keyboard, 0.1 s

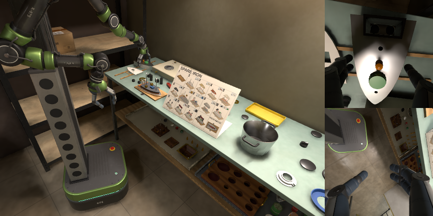R -269 611 872, 29 95 10, 89 -31 33, 49, tips 0 -34 146, 12 32 147, -12 32 147. L -135 733 1729, -1 100 -1, 69 1 73, 116, tips 0 67 145, 12 -66 146, -12 -65 147. Base. Camera 775, 3 59 81, 100 -4 0

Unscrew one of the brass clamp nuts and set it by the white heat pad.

L> a1 r18
